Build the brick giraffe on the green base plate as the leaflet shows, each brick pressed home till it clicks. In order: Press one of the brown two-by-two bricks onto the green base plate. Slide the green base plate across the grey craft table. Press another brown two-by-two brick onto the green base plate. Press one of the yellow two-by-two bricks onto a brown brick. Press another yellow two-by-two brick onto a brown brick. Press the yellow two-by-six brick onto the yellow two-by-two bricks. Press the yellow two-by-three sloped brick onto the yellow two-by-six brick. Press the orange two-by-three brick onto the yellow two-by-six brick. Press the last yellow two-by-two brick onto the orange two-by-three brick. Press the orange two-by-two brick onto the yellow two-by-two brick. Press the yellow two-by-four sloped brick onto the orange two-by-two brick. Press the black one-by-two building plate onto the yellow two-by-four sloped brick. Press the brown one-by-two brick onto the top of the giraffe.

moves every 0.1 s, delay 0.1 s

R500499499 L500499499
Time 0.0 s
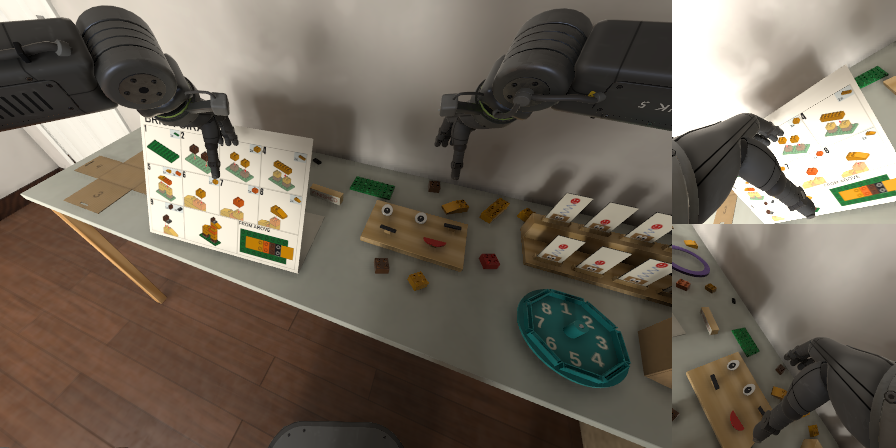C549 R549566350500600500502500600080t513490603i518589604m503590605r489590602l476588586e607521277 L450566350501600500498500400081t513510603i518411604m503410605r489410602l476412586e390523279 E501548

R500497499 L500497499
R500492499e499492501 L500491499e501492501
R500483499e499484501 L500483499e501484501
R500474499e499477501 L500475499e501477501
R500469498e499474501 L500470498e501474501
R500469498e499473501 L500468498e501473501
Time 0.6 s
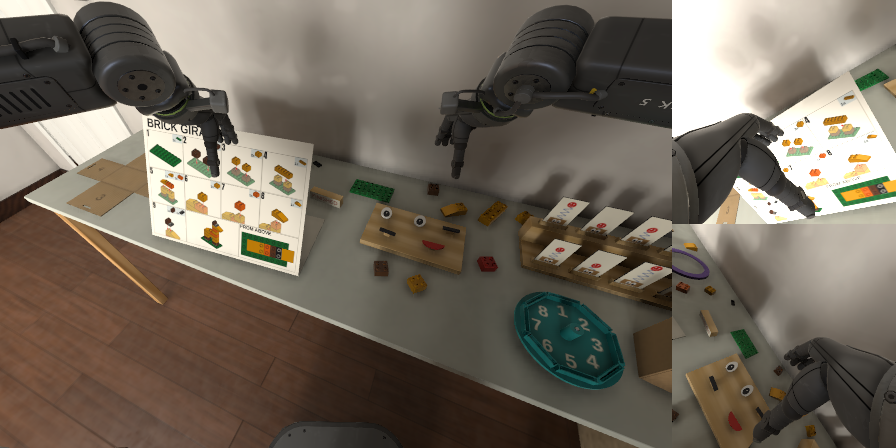C549 R549566350500600500502500600080t513490603i518589604m503590605r489590602l476588586e607521277 L450565350501600500498500400081t513510603i518411604m503410605r489410602l476412586e390523279 E501548

R500471499e499473501 L500470499e501473501
R500473499e499474501 L500473499e501474501
R500474499e499475501 L500475499e501475501
R500475499e500476501 L500476499e501475501
R500475499e500475501 L500475499e501475501
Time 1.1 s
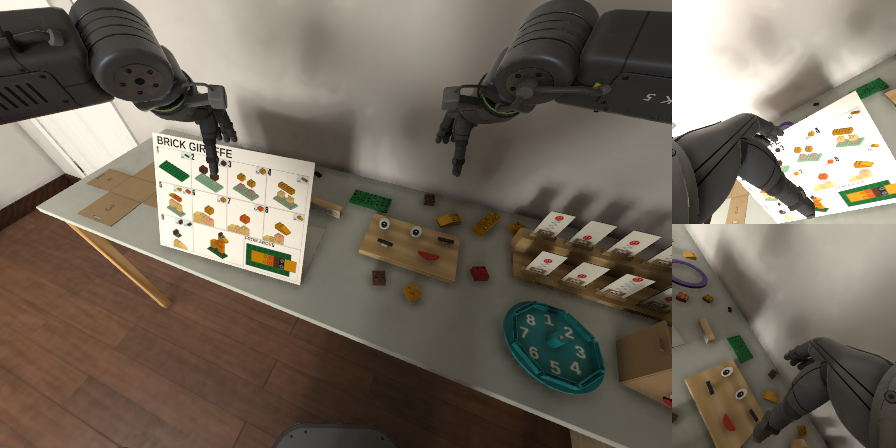C549 R549564349500600500502500600080t513490603i518589604m503590605r489590602l476588586e607521277 L450564350501600500498500400081t513510603i518411604m503410605r489410602l476412586e390522279 E501548

R500475499e500475501 L500474499e501475501
R500476499e500475501 L500475499e501475501
R500480499e500477502 L500480499e500477502
R501487499e500483502 L500488498e500483502
hold
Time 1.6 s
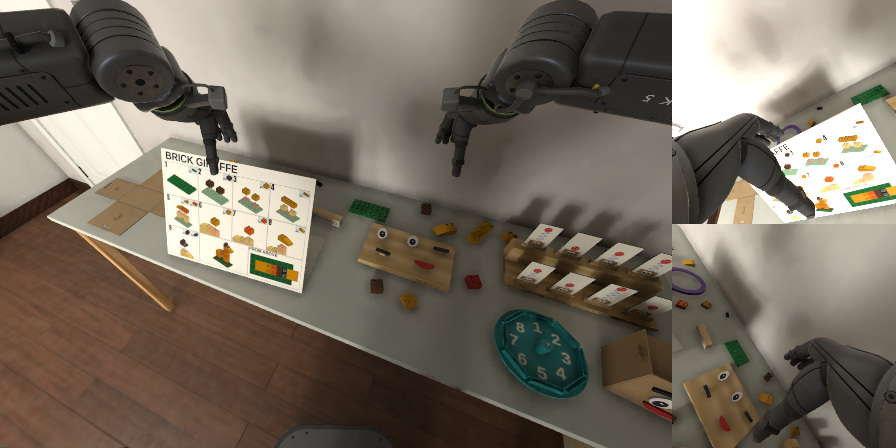C549 R549565350500600500502500600080t513490603i518589604m503590605r489590602l476588586e607521277 L450564351501600500498500400081t513510603i518411604m503410605r489410602l476412586e390522279 E501548

L500498499
hold
hold
hold
hold
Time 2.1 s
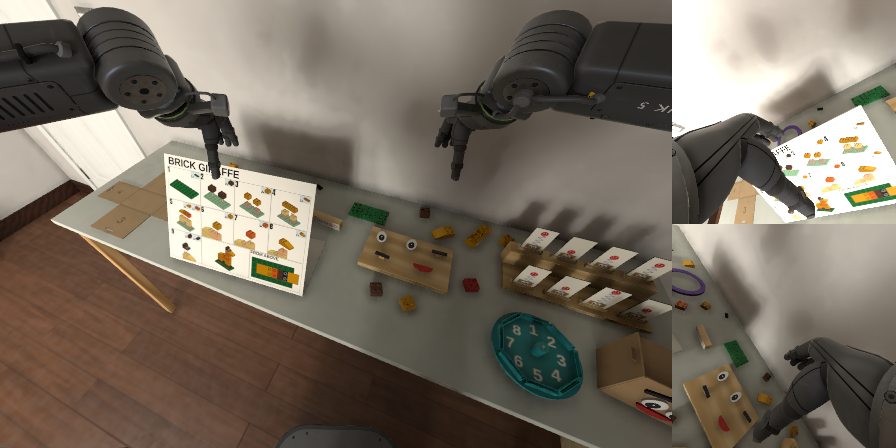C549 R549567350500600500502500600080t513490603i518589604m503590605r489590602l476588586e608521277 L450566350501600500498500400081t513510603i518411604m503410605r489410602l476412586e390523279 E501548

B504504494
B513511482
B524521468
B534529455
B542534445
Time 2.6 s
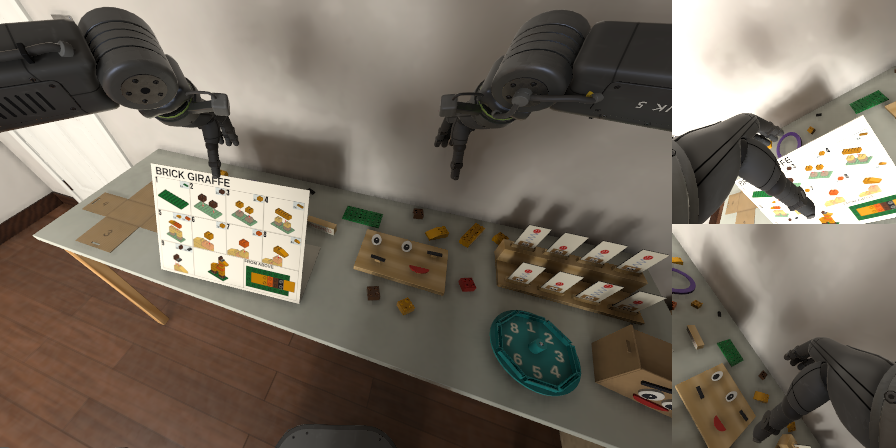C548 R549566350500600500502500600080t513490603i518589604m503590605r489590602l476588586e607522279 L450566351500600500498500400081t513510603i518411604m503410605r489410602l476412586e390523277 E501548

B547538439
B549539437
B547538439
B542534445
B535528454
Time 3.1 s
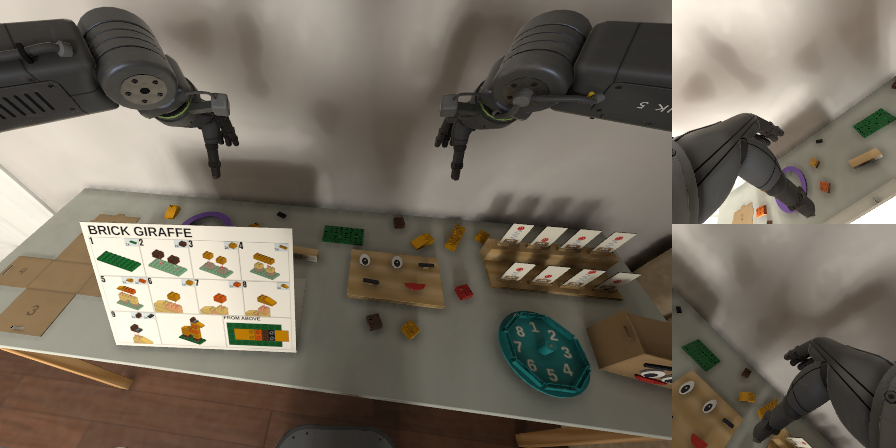C549 R550567350500600500502500600080t513490603i518589604m503590605r489590602l476588586e609521276 L450566350501600500498500400081t513510603i518411604m503410605r489410602l476412586e391523274 E501548

B526521466
R502499496 B514512480
hold
R502498495
hold
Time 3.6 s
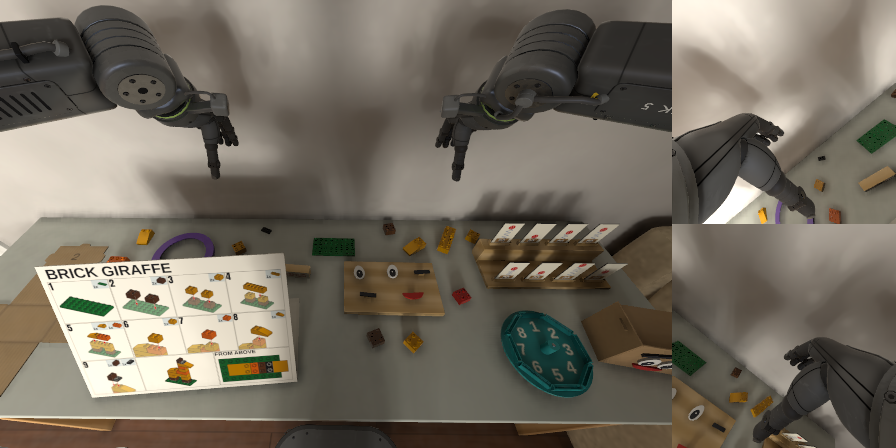C549 R550567349500600500502500600080t513490603i518589604m503590605r489590602l476588586e608521275 L451566350501600500498500400081t513510603i518411604m503410605r489410602l476412586e390523278 E501548

hold
hold
hold
hold
hold
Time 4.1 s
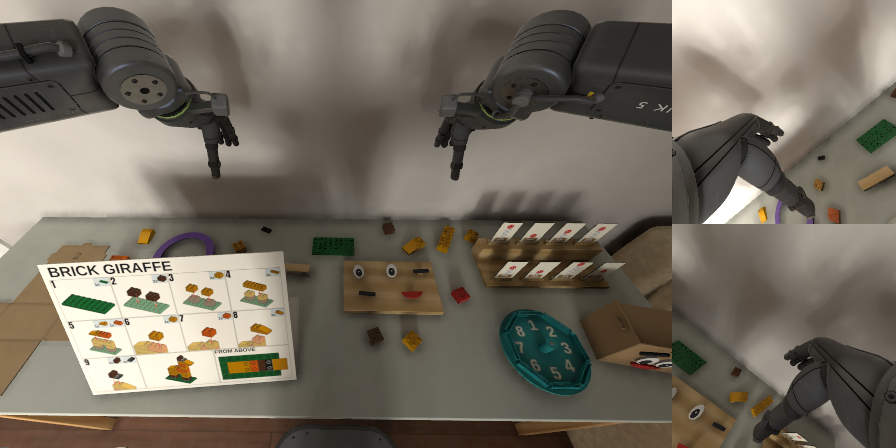C549 R549567349500600500502500600080t513490603i518589604m503590605r489590602l476588586e608521276 L450566350501600500498500400081t513510603i518411604m503410605r489410602l476412586e390523278 E501548

hold
hold
hold
E501500
E516501
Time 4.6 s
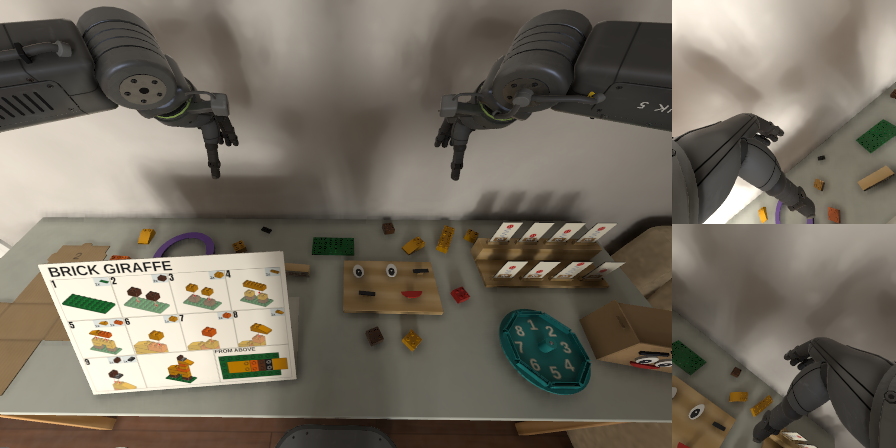C549 R549567350500600500502500600080t513490603i518589604m503590605r489590602l476588586e607521277 L450566351501600500498500400081t513510603i518411604m503410605r489410602l476412586e390523279 E501548

E545503
E577506
E597507
E598507
E577506
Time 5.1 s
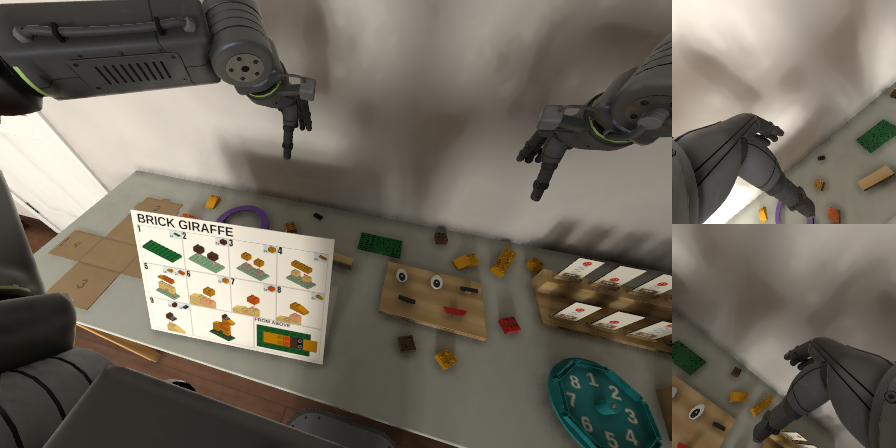C550 R583566329500600500532500595080t513490603i518589604m503590605r489590602l476588586e617521242 L489566360501600500468500405081t513510603i518411604m503410605r489410602l476412586e410523310 E519549

hold
hold
hold
hold
hold
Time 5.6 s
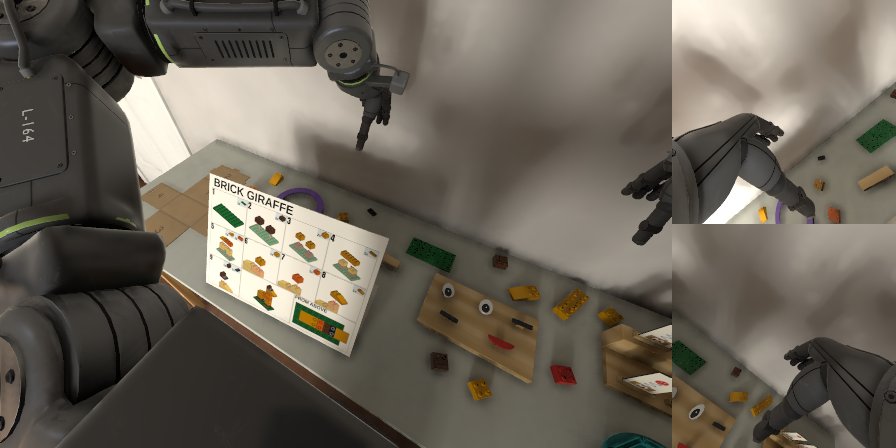C551 R602566309500600500552500586080t513490603i518589604m503590605r489590602l476588586e616521217 L517565359501600499449500414081t513510603i518411604m503410605r489410602l476412586e429522327 E531550

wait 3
Rr500495501l500499500
Ri501500500m501500500r500472498l501485506
Ri502500500m502500500r501448478l504459500
Rr502453460l506447479
Rr501473458l504462462
Rr501493476l501485465
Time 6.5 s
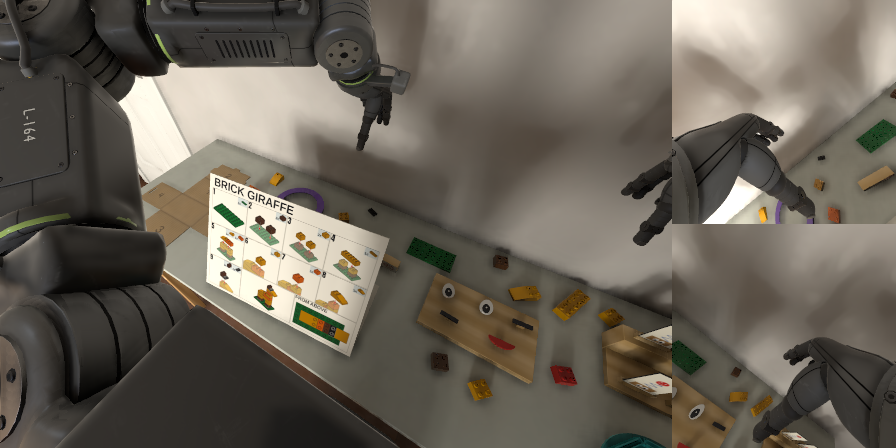C551 R602566309500600500552500586080t513490603i519589604m505590605r491540583l480547586e616521217 L517565359501600499449500414081t513510603i518411604m503410605r489410602l476412586e429522327 E531550

Rl500500483
Rr500500495l501501494
R500505501t500505501i500492501m500495500l501500497
R502516506500499500500
R504530512500498500500m500495500
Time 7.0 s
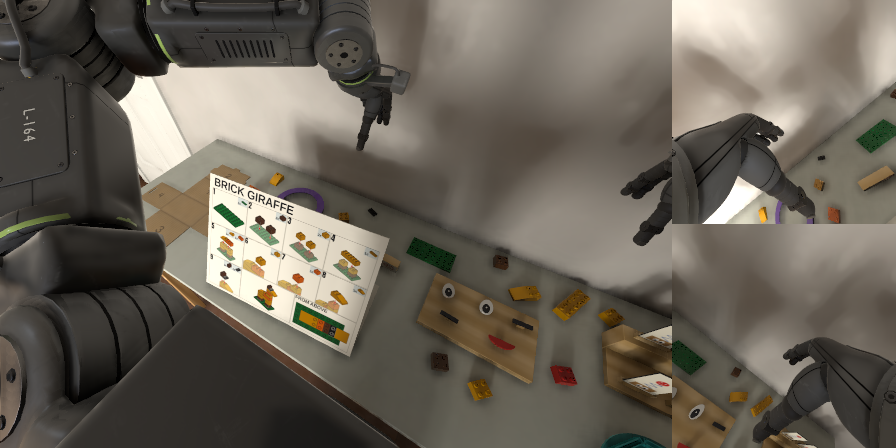C551 R602566309500600500552500586080t513490604i520587605m505589605r491534556l482533551e616521217 L517565359501600499449500414081t513510603i518411604m503410605r489410602l476412586e429522327 E531550

R506544518500496500500t500505500m500495500
R507553522500496500500t500505501i500498500m500498500
R508558523501495500500t500515502i500493501m500494500r500500499l500500499
R508560524501495500500t500501500i501500500m500498500r500500501l500500501e500524527
R508560524501495500500i500502500m500499500r500500501l500500501
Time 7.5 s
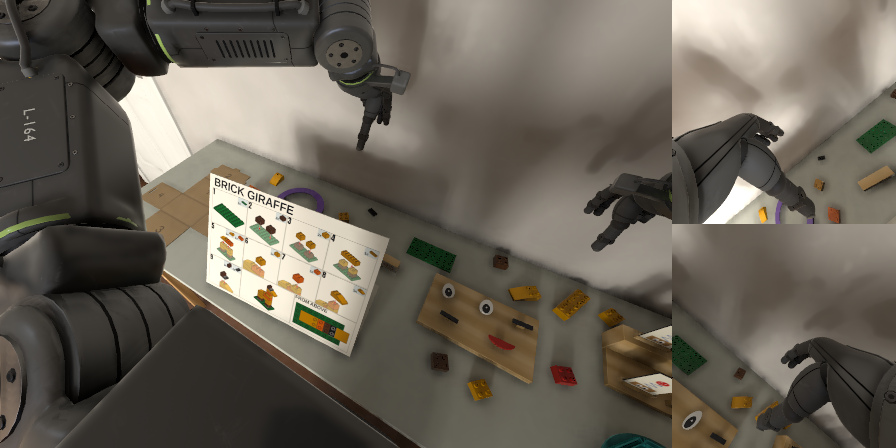C551 R605584317500600499548501588067t513500605i520579606m505582605r491534555l482533550e618528225 L517565359501600499449500414081t513510603i518411604m503410605r489410602l476412586e429522327 E531550

R508560524501496500500
R508560524501496499500
R508561524501495499500l500500499
R509561524501495499500
R509560524501495500500
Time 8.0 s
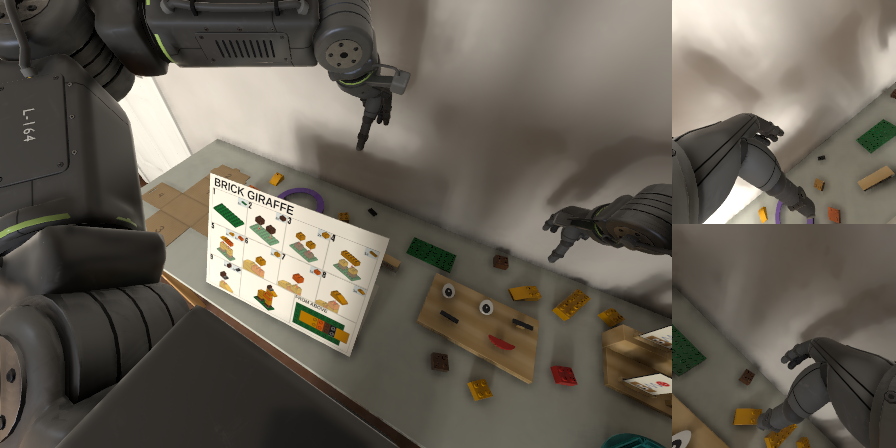C551 R608610328500600499541501591069t513498605i520580606m505580605r492533556l482533551e616540237 L517565359501600500449500414081t513510603i518411604m503410605r489410602l476412586e429522327 E531550

R508560525501496500500
R508560524501496500500
R508559524501496500500
R507554521501496499500
R505545514
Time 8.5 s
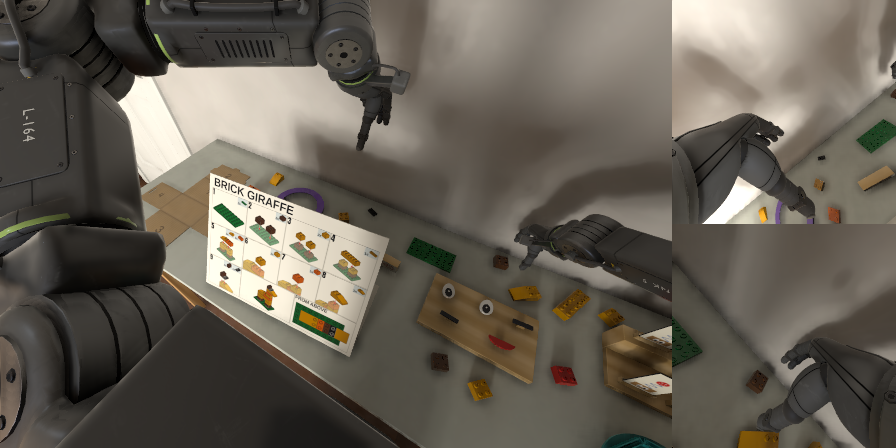C551 R612635338499600499535501594069t513498604i520581606m505581605r492533556l482533550e610556250 L517565359501600500449500414081t513510603i518411604m503410605r489410602l476412586e429522327 E531550

R503532507
R501517502
hold
R499501499501500500500
hold
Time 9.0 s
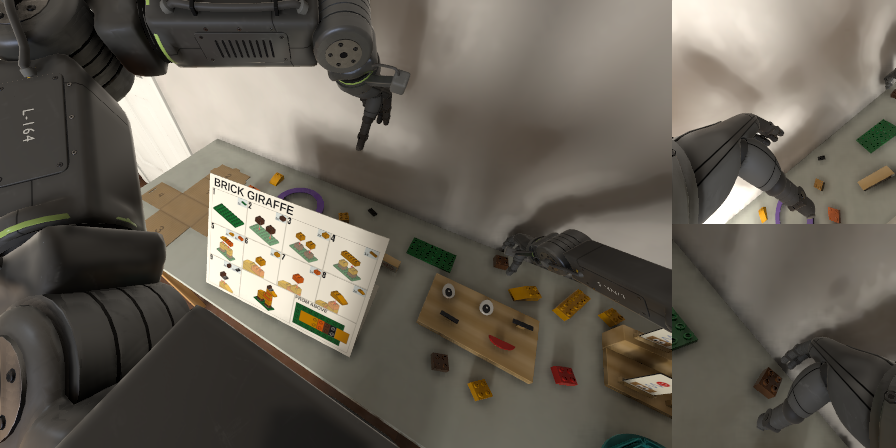C551 R614648342500600500533500594069t513498604i520581606m505581605r492533556l482533550e604566255 L517565359501600499449500414081t513510603i518411604m503410605r489410602l476412586e429522327 E531550

hold
R500499499
hold
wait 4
R499498497
hold
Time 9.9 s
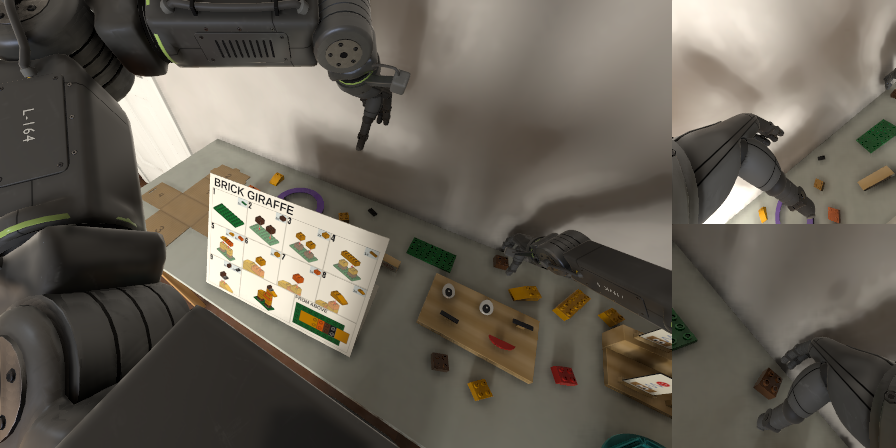C551 R614649342500600500533500594069t513498604i520581606m505581605r492533556l482533550e604566255 L517565359501600499449500414081t513510603i518411604m503410605r489410602l476412586e429522327 E531550

hold
hold
hold
R499508499
R499516498
R498521498
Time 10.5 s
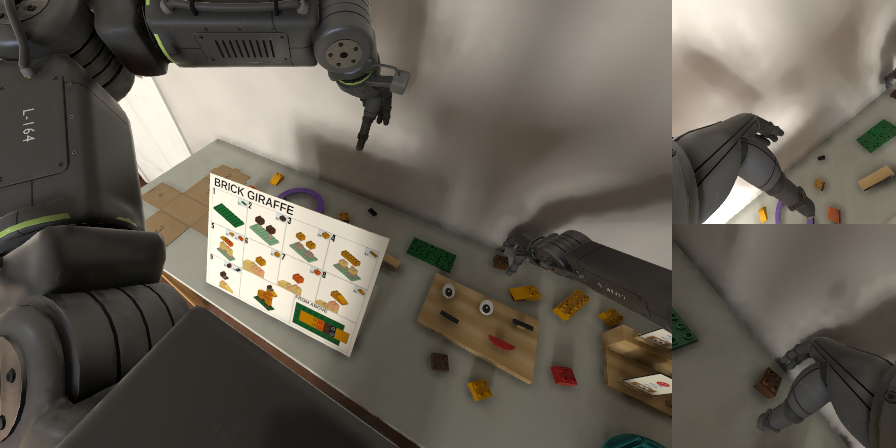C551 R614649342500600500533500594069t513498604i520581606m505581605r492533556l482533550e604566255 L517565359501600499449500414081t513510603i518411604m503410605r489410602l476412586e429522327 E531550

R499519496
R497513493
R496506490e502499498
R496501487
R496499487
